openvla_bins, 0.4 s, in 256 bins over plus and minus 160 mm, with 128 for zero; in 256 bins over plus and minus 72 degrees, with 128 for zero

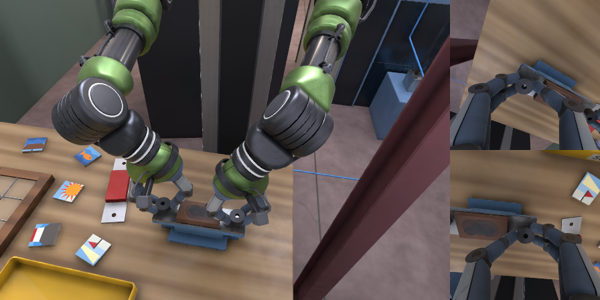R -120 102 554, -4 69 72, -100 1 -6, 20, tips 0 -20 145, 12 17 146, -12 18 146. L 22 125 542, -3 68 74, -97 17 -19, 20, tips 0 20 145, 12 -17 146, -12 -19 146. Base. Camera 558, 4 -68 -73

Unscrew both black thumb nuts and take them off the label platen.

128 128 128 130 96 92 11 128 128 128 128 128 128 128 128 128 128 128 127 129 96 94 11 128 128 128 128 128 128 128 128 128 128 128 128
